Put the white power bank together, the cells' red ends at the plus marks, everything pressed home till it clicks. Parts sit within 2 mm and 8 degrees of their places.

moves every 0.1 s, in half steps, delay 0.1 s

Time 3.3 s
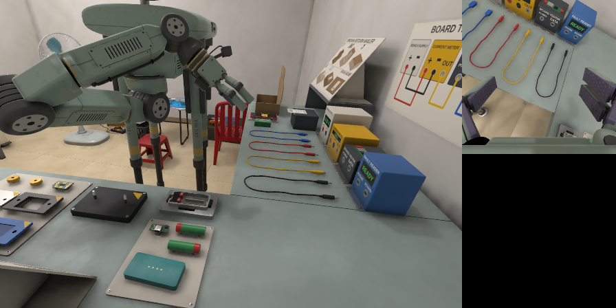C528 R512544408573568500524475406120e397538364

hold
B495501505
B483502518
B467503534
B453504548
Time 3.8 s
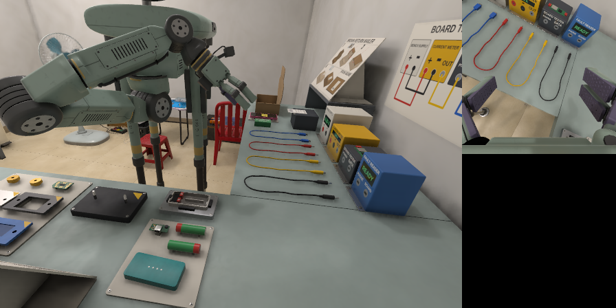C528 R518544418573568504529475408120e405538368

B445505556
B444505559
B449504554
B460503542
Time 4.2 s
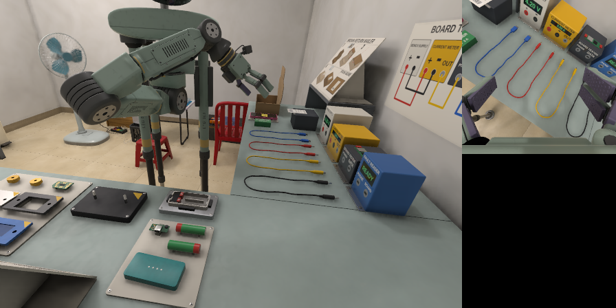C528 R532544455571569515543474414120e429538387

B475502526
hold
hold
hold
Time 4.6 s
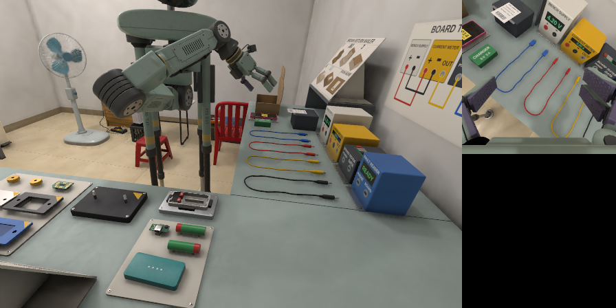C528 R535544465570569518547474416120e435537394

hold
hold
hold
hold
R491504484497510506460
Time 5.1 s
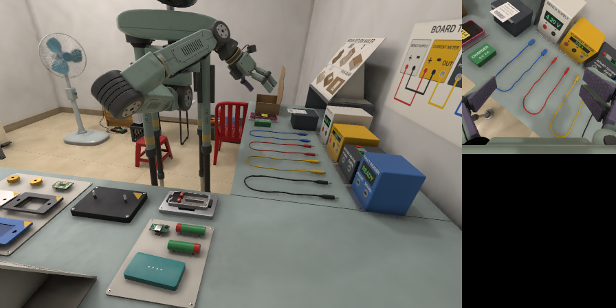C528 R535544465570568519547475416120e435538393

R481510464492524512460
R465518437488542519460
R452522414485556525460
R444522402489562524460
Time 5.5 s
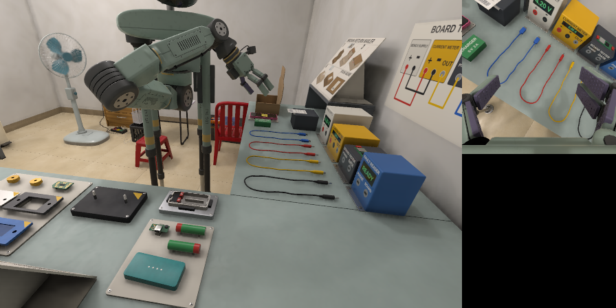C528 R530546456565576499530473409105e425527399

R443520395492564518460
R447520397497560511460e437478535
R450518397500556503460e439496534
R454516399503554500460e438506527
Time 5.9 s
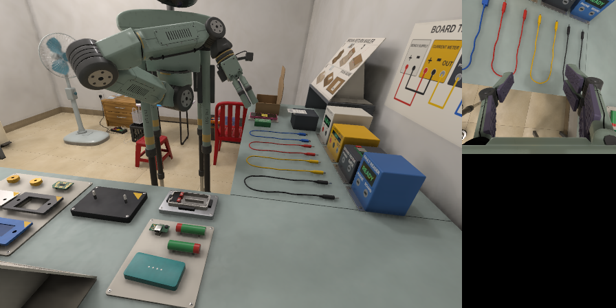C528 R518550434550582471492471405069e411522406

R453516397504552496460
R454516396506550495467
R454518393506550495500
R456518389505550493500
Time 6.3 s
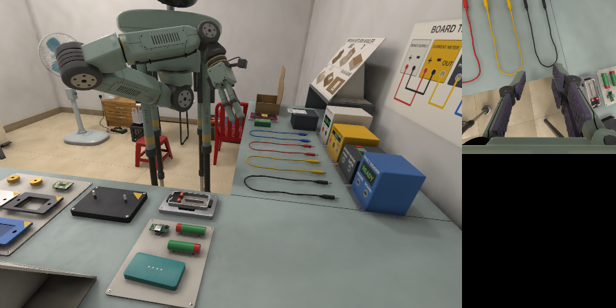C528 R509554413539582458457476413032e400525412

R456518389503550492500
R454518387505550490500
R453520386506548489500e478520509
R450520383506548486500
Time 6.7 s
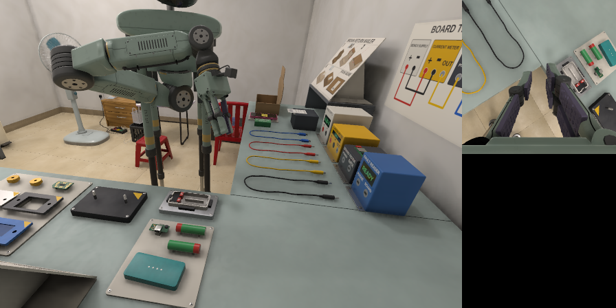C528 R499558390528582450428483432022e394528416

R449522381508550488500
R446524384516550491500
R443528390524550494500
R439532394538552498500
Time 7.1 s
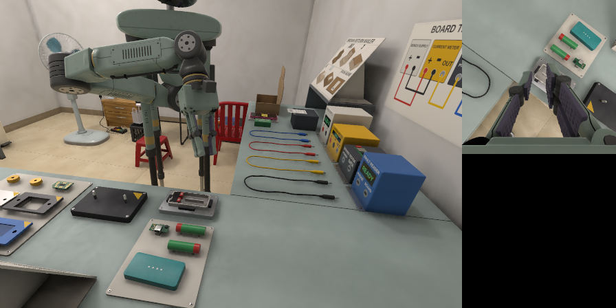C528 R488562366516585451408495461022e393531415

R437532401547554501500
R436532409557554503500
R444532424557548503500
R457528444545536502500
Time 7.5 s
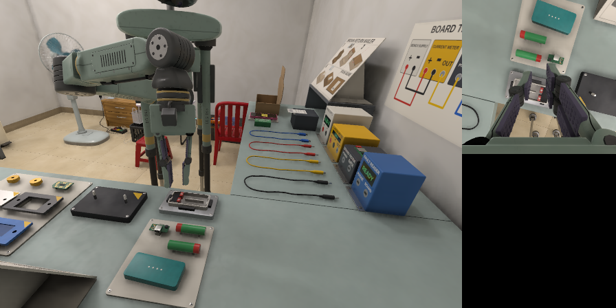C528 R475569346502598481400502497022e404532407

R473522465528524501500
R488514484514512501500
R497508494
hold
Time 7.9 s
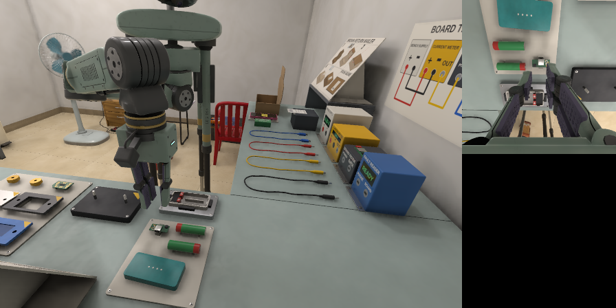C528 R470573340501600501401501513022e409534403

hold
hold
R500512497
R497524494
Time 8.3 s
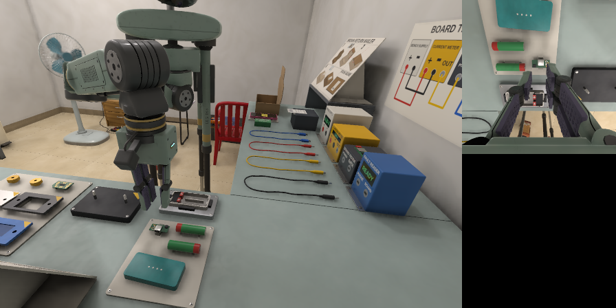C528 R470573340500600500401500512022e409534403

R495538491
R496544490500498500500
R496546490e496528496
R496544490e496530496
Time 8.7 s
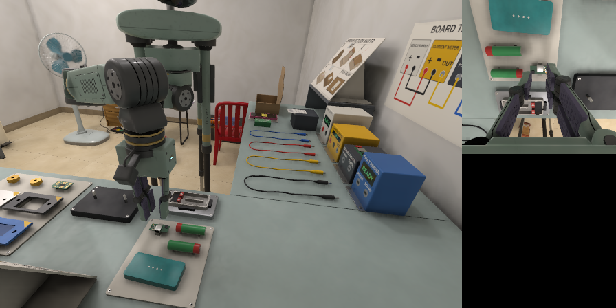C528 R469581338500600500401500511022e409538402

R497538494
R500528497
R500520500
R500512500
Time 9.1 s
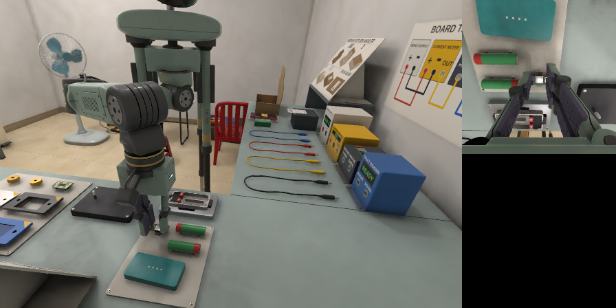C528 R469589337500600500401500511022e408542402

R497506500
R500504500
R500502500
hold
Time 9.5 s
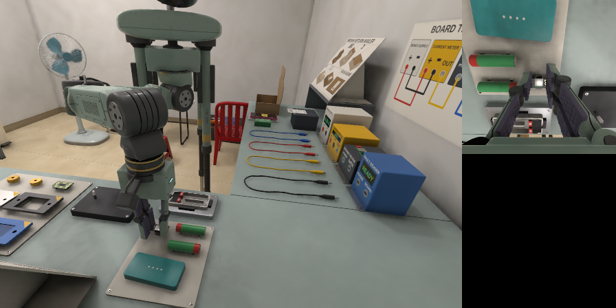C528 R469590337500600500401500511022e408543402

R500500500499500501486
hold
R500502500500500500500
hold
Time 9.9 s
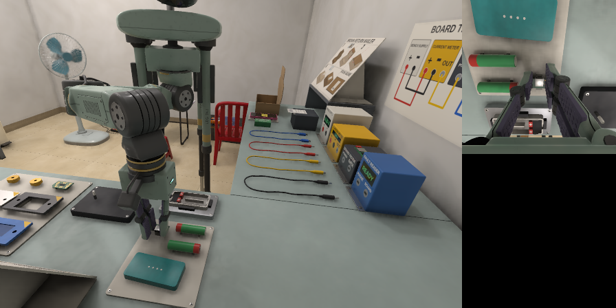C528 R469590337500600499401500511014e408543402

hold
hold
R500500500500500500495
hold
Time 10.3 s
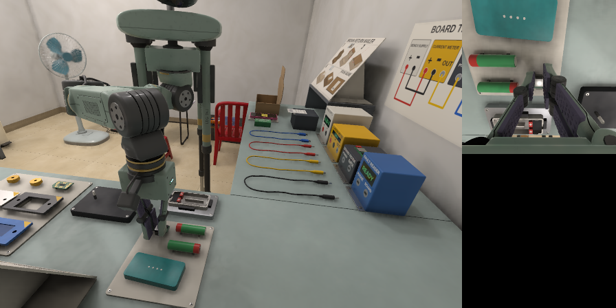C528 R469590337500600500401500511012e408543402

hold
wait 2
R500488503500506500500
R500472508499516499500
R499458525493538498500
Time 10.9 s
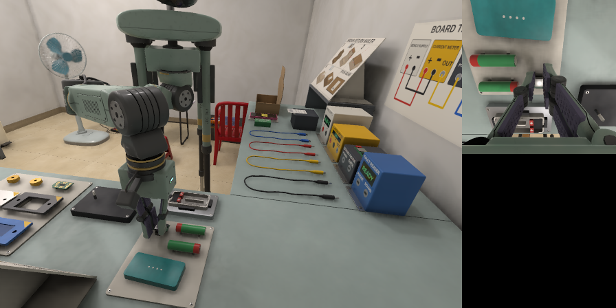C528 R469588337500600499401500516012e407541402

R499454541490564498500
R502468555490586498500
R501488561489600499500
R503500565489604502500
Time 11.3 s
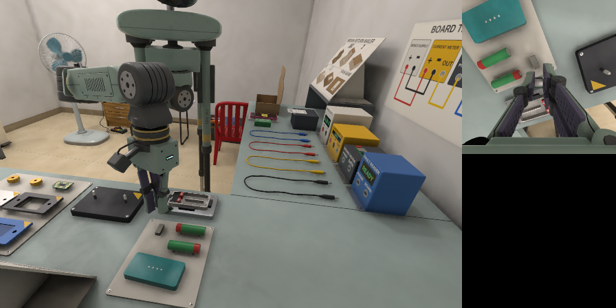C528 R469581348498600491426505567012e400534409

R503500565490604504500e489464521
R503500562493602507500e504462513
R503502557494598508500e512460508
R502504544495574507500e517468504
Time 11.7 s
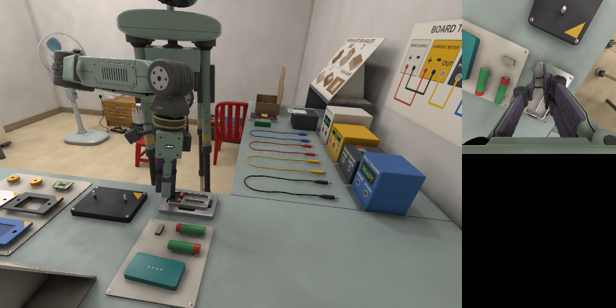C528 R469582361486598489489509599012e400526412

R502504526497546506500e511482501
R501510513500524503500
R501512504
R500512500
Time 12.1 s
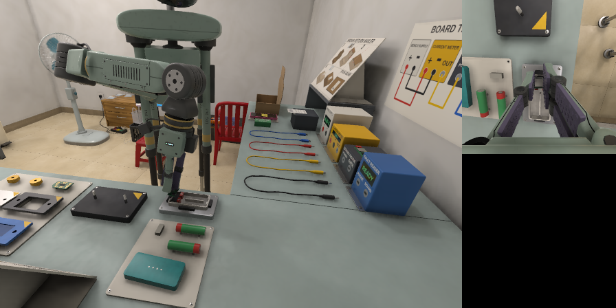C528 R470583364481598492511511599012e401524412

hold
R500504500
hold
hold
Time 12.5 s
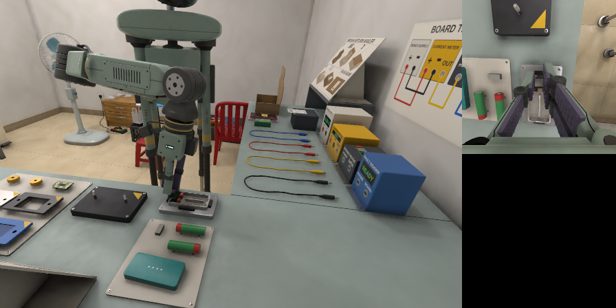C528 R470584364481598492511511599012e401524412

hold
R501504499
R501508499500502500500
R501510499
R500510500
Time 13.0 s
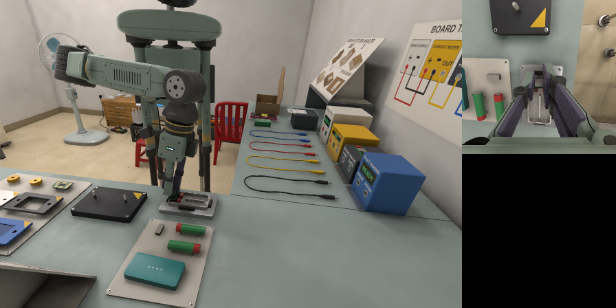C528 R470586364481598492511511599012e401525411

R503506503
R507502505
R506502503500500497500
R501502501500500492500
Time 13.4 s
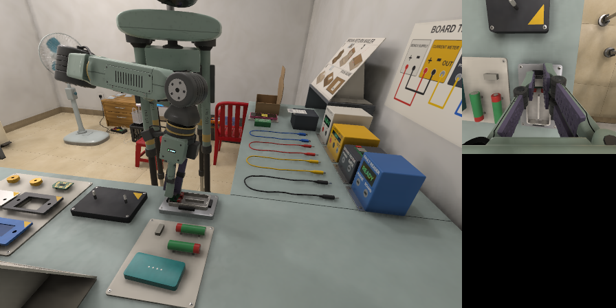C528 R470587365481598492511511599012e401525411

R499504499505500482500
R497506497510500478500
R497510497511500479500
R499510499509500483500
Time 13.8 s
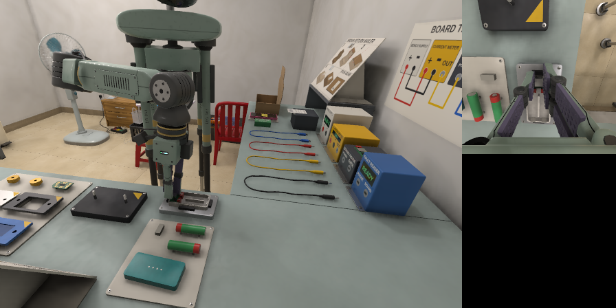C528 R470588364495600497512504599012e396531413

R499508499506500489500
hold
hold
R501504499500500500510
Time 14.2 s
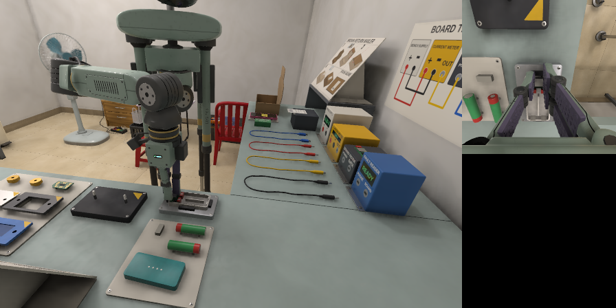C528 R469588364500600500512500599012e394533414

R501504499500500500507
hold
hold
R500502500
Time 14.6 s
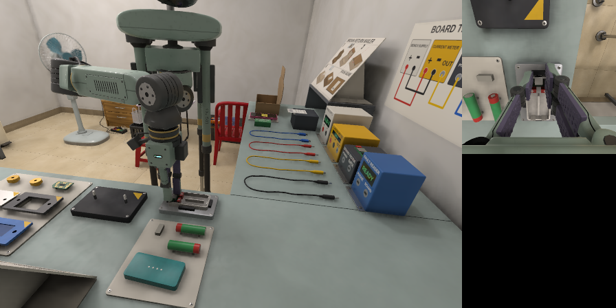C528 R470588364500600500512500599019e394533414

R500496500
R499488499
R497488484
R494496473
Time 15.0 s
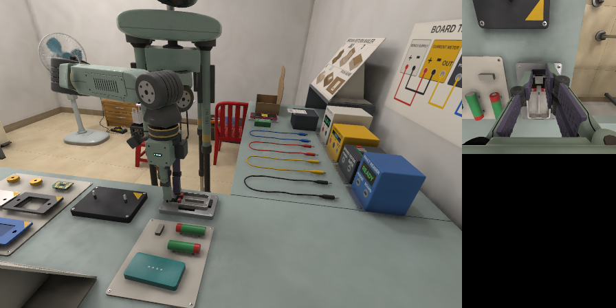C528 R469586363500600500512500599019e395532413

R495508477
R498516491
R499518499
R500518500
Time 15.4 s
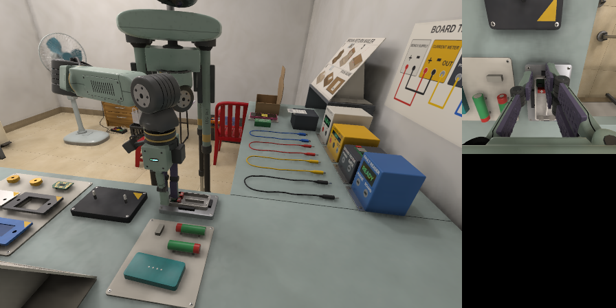C528 R469588360500600500512500599019e395533412

R500526500
R499530499
R499530499
hold
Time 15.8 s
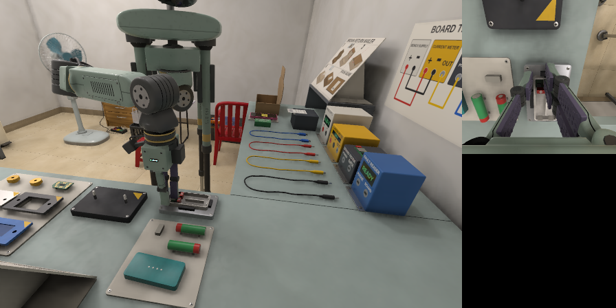C528 R469588361501600500512500599019e395534412

hold
hold
R499516496497500503506
R500500494
R507480480
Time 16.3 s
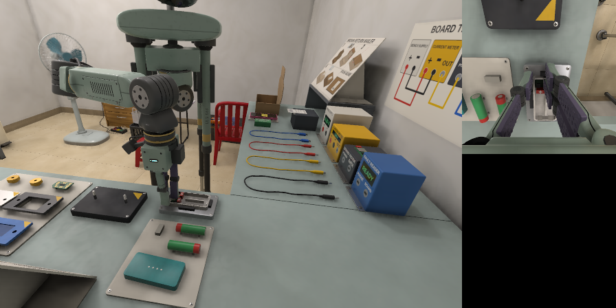C528 R469588360501600500512500599022e395533413

R519462464499500501500
R536464432e560492459
R550482406e585502445
R558498388e602512440
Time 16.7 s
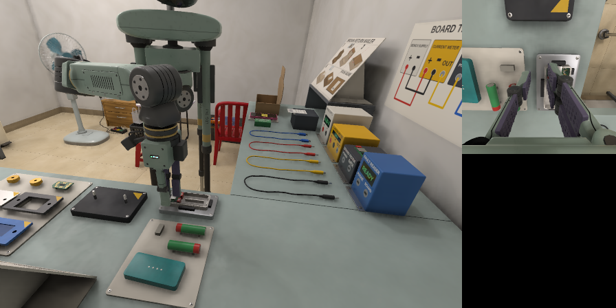C528 R474582350501600500512500599026e407532405

R555500394
R542504421
R528508448
R513508472
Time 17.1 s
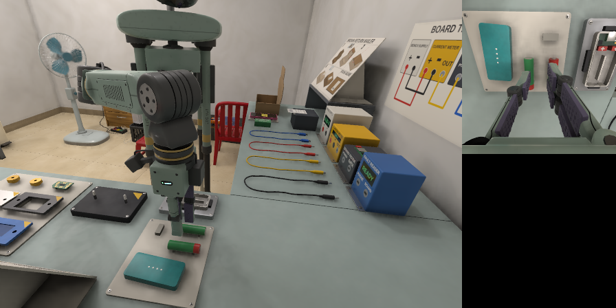C528 R484583331500600501512499599026e425534397

R503506489
hold
hold
hold
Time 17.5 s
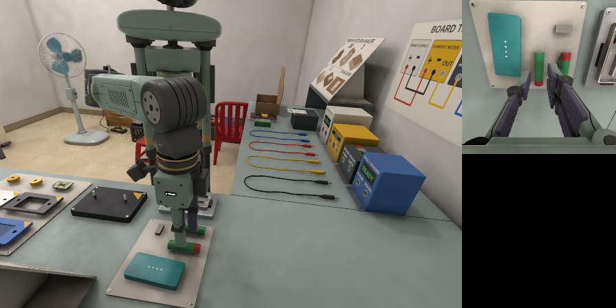C528 R485584329500600500512500599026e426535396

hold
hold
R500518500
R500534500
R500536500
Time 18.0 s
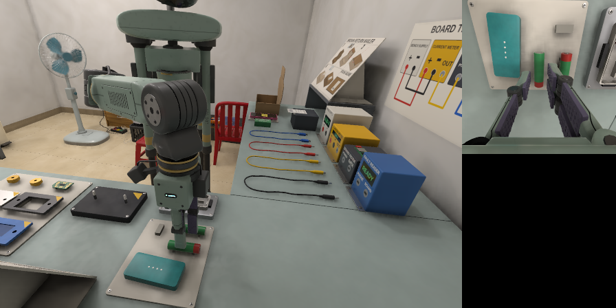C528 R485587329500600499512501599026e425536396

R500528500
R500516500
R500508500
R500502500
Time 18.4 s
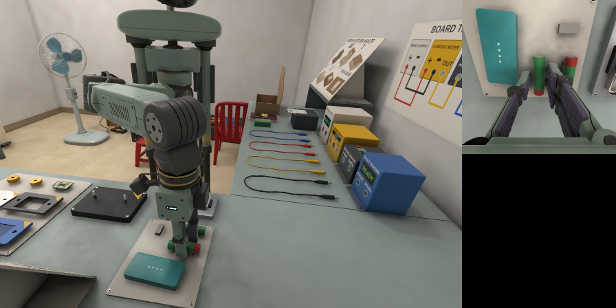C528 R485591329500600500512500599026e424538396

R500502500500500500484
hold
hold
hold
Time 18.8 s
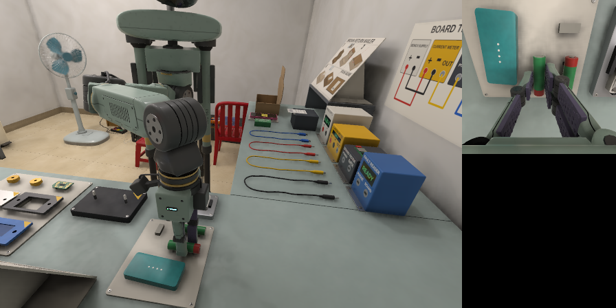C528 R485591329500600500512500599018e424538396

hold
hold
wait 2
R500488500
R500472503500494500500
